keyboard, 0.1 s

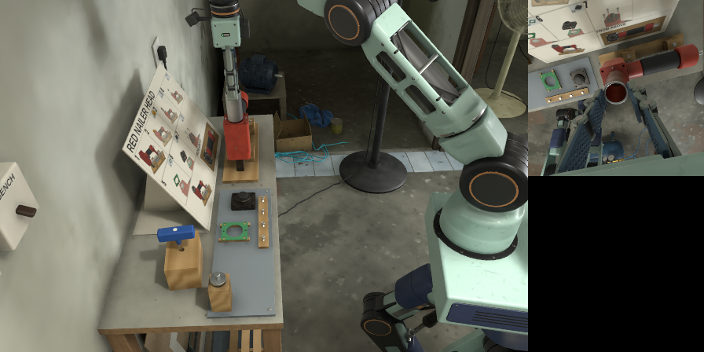R -101 509 967, 0 100 0, -2 0 100, 39. Base. Camera 783, -3 64 77, 100 4 0

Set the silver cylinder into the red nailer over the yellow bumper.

> f2 x19
